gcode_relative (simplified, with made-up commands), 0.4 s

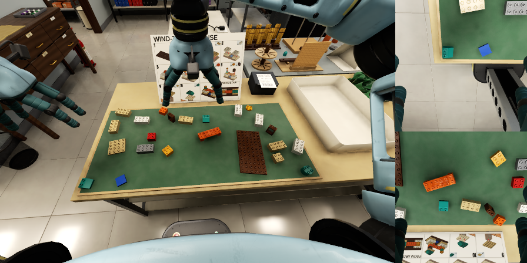R 411 -12 293, 0 0 -100, 0 100 0, 112, tips 19 -66 131, 19 66 131, -19 66 131, -19 -66 131. L 373 328 277, 0 0 -100, 0 -100 0, 112, tips 19 66 131, 19 -66 131, -19 -66 131, -19 66 131. Base. Head -4 54. Camera 126 -4 533, 58 -4 -81, -7 -100 0

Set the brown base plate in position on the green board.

T2 G91 G1 X0.5 Y-9.2 Z-27.5 A0.5 B0.6 C-20.9 S111.7
